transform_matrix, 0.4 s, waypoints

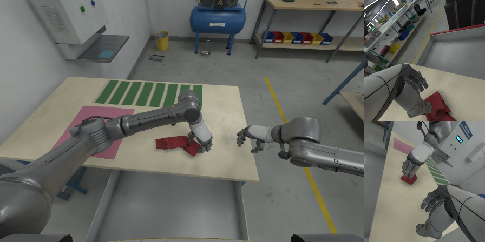R 465 -287 924, 0 1 -100, 70 71 1, 40, tips 14 22 135, 25 79 135, 7 78 135, -11 79 131. L 487 -66 901, 14 14 -98, 66 73 20, 36, tips 14 -25 134, 25 -77 135, 7 -77 135, -11 -77 131. Base. Head 0 50. Camera 132 -2 1506, 64 0 -77, 0 -100 0
right matrix: -0.715 0.699 0.002 0.465 0.699 0.715 0.006 -0.287 0.003 0.005 -1.000 0.924; gripper: 0.040; thumb: 0.014 0.022 0.135; index: 0.025 0.079 0.135; middle: 0.007 0.078 0.135; ring: -0.011 0.079 0.131
left matrix: -0.740 0.658 0.140 0.487 0.672 0.727 0.138 -0.066 -0.011 0.196 -0.980 0.901; gripper: 0.036; thumb: 0.014 -0.025 0.134; index: 0.025 -0.077 0.135; middle: 0.007 -0.077 0.135; ring: -0.011 -0.077 0.131
base: 0.000 0.000 0.000
head: -0.001 0.877

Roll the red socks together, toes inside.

right matrix: -0.715 0.699 0.002 0.464 0.699 0.715 0.006 -0.287 0.003 0.006 -1.000 0.924; index: 0.025 0.078 0.136; middle: 0.007 0.078 0.136
left matrix: -0.744 0.602 0.291 0.483 0.668 0.674 0.316 -0.074 -0.006 0.429 -0.903 0.846; gripper: 0.034; index: 0.025 -0.076 0.135; middle: 0.007 -0.076 0.135; ring: -0.011 -0.076 0.131
